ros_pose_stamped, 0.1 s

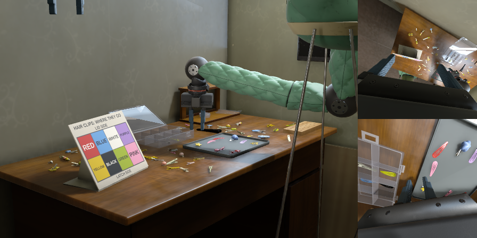R 619 -415 62, 0 1 -100, -95 -30 0, 28. L 849 -6 470, 0 0 -100, 0 -100 0, 110. Base. Camera -112 1153 450, 45 -87 -20, -89 -46 0
right_pose: {position: {x: 0.6194, y: -0.4155, z: 0.0616}, orientation: {x: -0.807, y: 0.590, z: 0.000, w: 0.003}}
right_gripper: {position: 0.0278}
left_pose: {position: {x: 0.8494, y: -0.0062, z: 0.4703}, orientation: {x: -1.000, y: 0.000, z: 0.001, w: 0.001}}
left_gripper: {position: 0.1100}
base: {forward: 0.0000, left: 0.0000, turn_left: 0.000}

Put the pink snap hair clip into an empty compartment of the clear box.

right_pose: {position: {x: 0.5961, y: -0.4270, z: 0.0569}, orientation: {x: -0.728, y: 0.685, z: -0.001, w: 0.002}}
left_pose: {position: {x: 0.8494, y: -0.0063, z: 0.4703}, orientation: {x: -1.000, y: 0.000, z: 0.001, w: 0.001}}
